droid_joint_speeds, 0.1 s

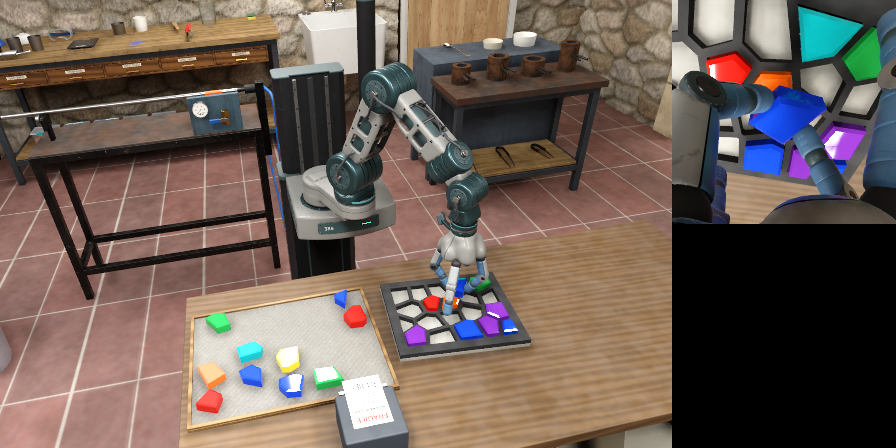R joints -20 -15 18 120 0 43 -19, 491 245 886, 0 0 -100, 59 81 0, 30, tips 0 -25 156, 98 0 156, 0 24 157, -98 0 156. Torso joints 584. Base. Camera 1409 -202 1729, -82 14 -55, 20 98 -5

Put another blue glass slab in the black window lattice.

[-0.17, -0.19, 0.41, -0.55, 0.03, 0.15, -0.66, 0.91, 0.000, 0.000, 0.000, 0.000, 0.000, 0.000, 0.000, 0.000, 0.000, 0.000, 0.000, 0.000, 0.000, 0.000, 0.000, 0.00]
